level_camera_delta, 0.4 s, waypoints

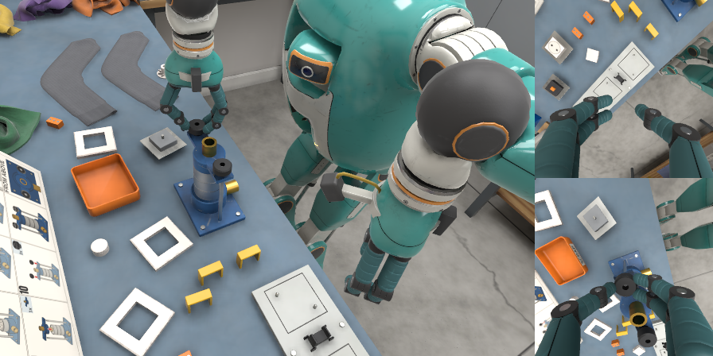R -75 454 517, 0 100 0, 98 0 21, 21, tips 0 -19 144, 12 20 146, -12 19 146. L 166 387 215, 0 100 1, 32 -1 95, 30, tips 0 24 145, 12 -24 147, -12 -24 147. Base. Camera 629, 9 75 66, 99 -12 0

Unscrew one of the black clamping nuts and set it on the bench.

R500500501500405500485t500530484i500473489m500475489 L500500501500500500501t500501500i500500500m500500500 B500500500
